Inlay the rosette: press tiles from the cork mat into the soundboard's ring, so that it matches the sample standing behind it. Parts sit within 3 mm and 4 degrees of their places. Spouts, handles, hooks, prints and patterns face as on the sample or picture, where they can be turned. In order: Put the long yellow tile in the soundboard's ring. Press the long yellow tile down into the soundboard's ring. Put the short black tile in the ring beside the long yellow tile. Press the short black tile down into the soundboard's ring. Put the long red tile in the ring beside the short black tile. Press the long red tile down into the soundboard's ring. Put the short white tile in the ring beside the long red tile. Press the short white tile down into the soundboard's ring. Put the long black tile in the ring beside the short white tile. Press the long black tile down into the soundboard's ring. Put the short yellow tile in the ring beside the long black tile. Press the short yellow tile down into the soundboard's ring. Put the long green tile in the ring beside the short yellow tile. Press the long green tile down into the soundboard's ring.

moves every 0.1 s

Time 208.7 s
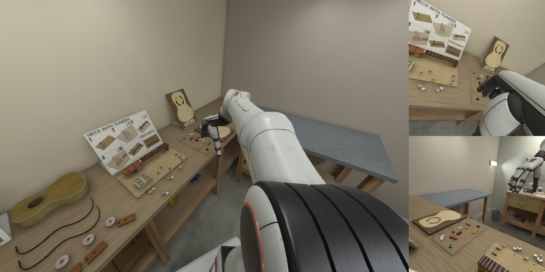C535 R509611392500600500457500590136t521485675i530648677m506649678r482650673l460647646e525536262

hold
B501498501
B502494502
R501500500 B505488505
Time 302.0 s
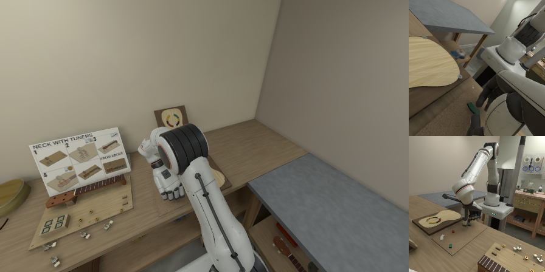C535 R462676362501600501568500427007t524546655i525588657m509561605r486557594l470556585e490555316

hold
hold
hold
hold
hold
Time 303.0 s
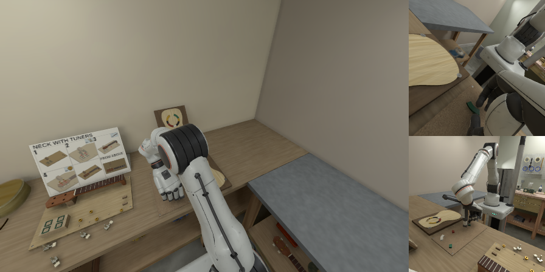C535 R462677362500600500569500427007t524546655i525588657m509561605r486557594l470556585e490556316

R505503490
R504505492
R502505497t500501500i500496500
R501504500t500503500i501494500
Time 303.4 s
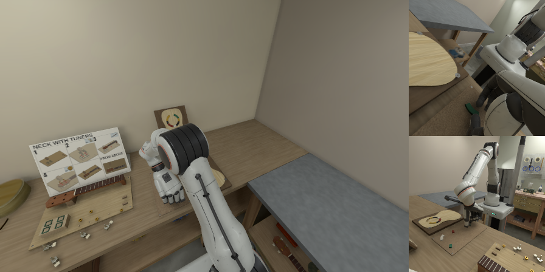C535 R463679360500600500569500427007t524546655i525588657m509561605r486557594l470556585e490555315

hold
Rt500504500i501494499
Rt500503500i500494499
Rt500503500i500494500
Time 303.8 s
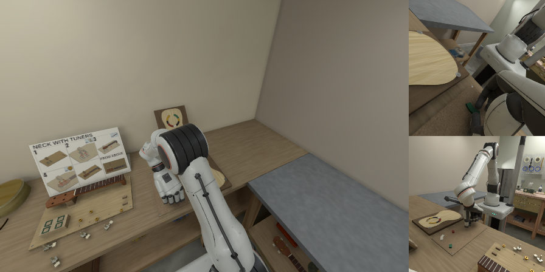C535 R463679360500600500569500427000t524550655i526580657m509561605r486557594l470556585e490555316

Rt500504500i500495500
R501500499t500501499i500498499
R501499499t501504497i501495496m500501498r500500497l500500497
R501497499t502508495i502492494m500500495r500500496l501500496
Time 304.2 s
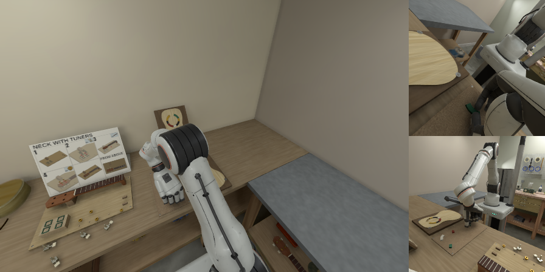C535 R463679360500600500568500427000t524550655i526579657m509562604r486557594l470556584e490555316

R501494500r500500496
R501490500t501510495i502491495m500500495r500500496l501501496
R501488499i501491496m500500496r500500496
R501492499m500500496r500500496l501501497
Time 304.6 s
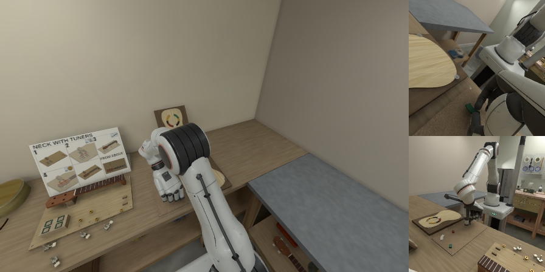C535 R463676360500600500569500427000t524550655i526579657m509562598r486557588l470557579e491554314

Rm500500496r500501496l500501497
Rm500500496r499501496l500501497
Rm500500496r499501496l500501497
R502498501m500501496r499501496l500501497
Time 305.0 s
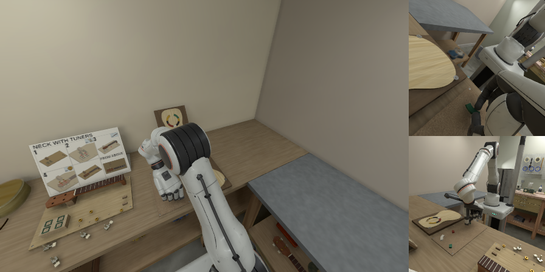C535 R463675360500600500569500427000t524550655i526579657m509562593r486557583l470558575e491554314

R505494507501503500500
R509489515501506500500
R514488527502511500500m500501499r500502499l500501499
R519490537503515499500
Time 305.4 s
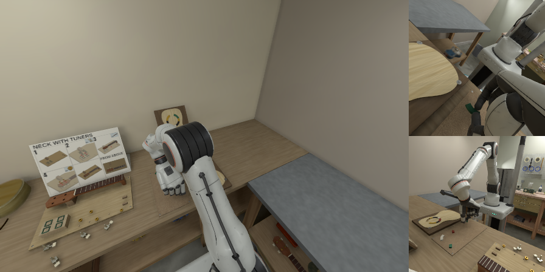C535 R466672367500600502561501421000t524550655i526579657m509563590r486558580l469559573e494554317

R522493542503517499500
R522494543504517500500r499502499
R522496542504517500500
R521497542505517500500
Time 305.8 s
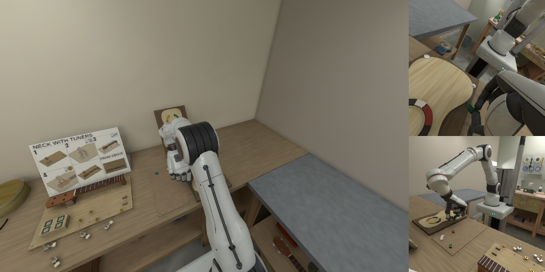C535 R475669386502600506539504408000t524550655i526579657m509564589r485561580l469560572e498560327

R521499542505517500500
R522499543505518501500
R522501543505517501500
R521502542505517501500
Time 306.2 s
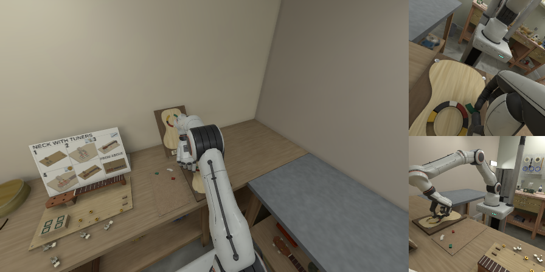C535 R484669405504599510513510401000t524550655i526579657m509564589r485561579l469560572e503569338

R521505542506517501500
R520506540506516502500
R516508532505512502500
R510509520503507501500
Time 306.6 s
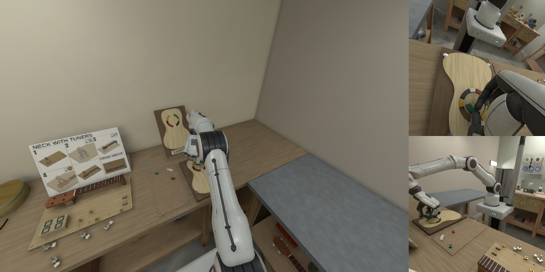C535 R492672422505599514489515402000t524550655i526579657m509564589r485561579l469560572e509580347

R504506508503503500500
hold
R499498499
hold
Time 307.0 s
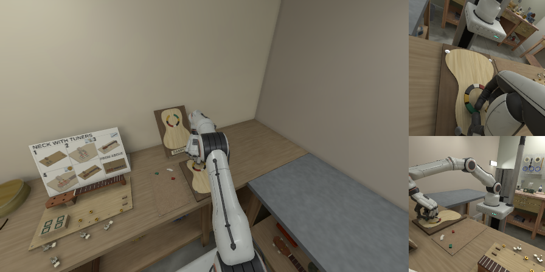C535 R494673424506598516487517402000t524550655i526579657m509564589r485561579l469560572e510581348

hold
R500503499500501500500
R500506499500503500500
R501505499500506500500
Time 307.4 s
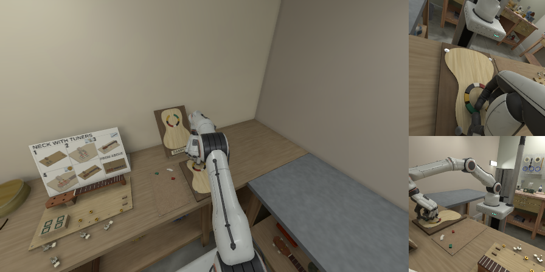C535 R493675424506598516485517403000t524550655i526579657m509564589r485561579l469560572e510582349

R502502498500508501500
R502501496500506501500
R501501495500503500500
R499500496497501501500
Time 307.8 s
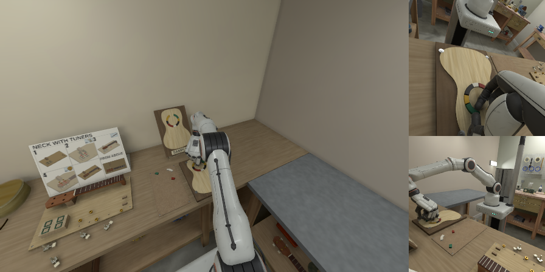C535 R494676423507599515476517404000t524550655i526578657m509564589r485561579l469560572e511581348

R499500497493500503500
R500500499490500505500
R500501501489500506500
R500501502
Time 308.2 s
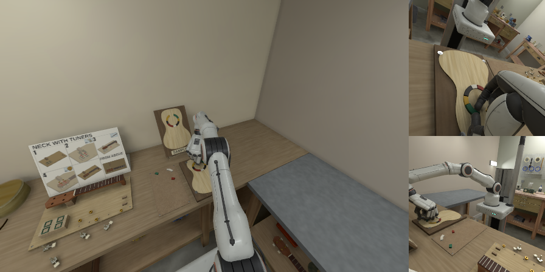C535 R494676423501600503476503403000t524549655i526578657m509564589r485561579l469560572e512592354

R501501502t501508497i501493496
Rt500503499i500498499
Rt500499500i500500501
Rt500498500i500501500
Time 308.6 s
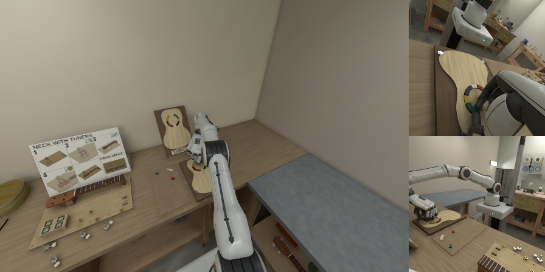C535 R494676423500600501475501403000t524550655i526579657m509564589r485561579l469560572e513596355

R500499500t500497500i500502500
Rt500496500i500503500
Rt500494500i499508500m500499502r500499502l500499502
Rt500497500i498509500m500499508l500500504
